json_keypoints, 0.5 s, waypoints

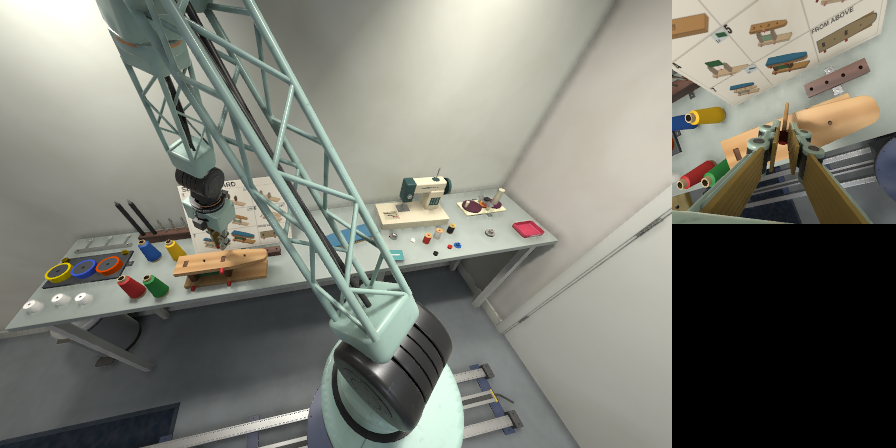R 725 -37 187, 28 3 -96, -92 -29 -28, 13. Base. Camera 30 145 850, 44 -56 -70, -79 -61 0
{"arm": {"points": [690.8, -39.7, 301.6, 740.0, -31.7, 191.2, 709.6, -41.3, 182.0]}, "base": [0.0, 0.0, 0.000]}

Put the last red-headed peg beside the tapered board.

{"arm": {"points": [660.9, 173.3, 272.1, 721.2, 139.2, 173.7, 706.0, 126.6, 170.7]}}
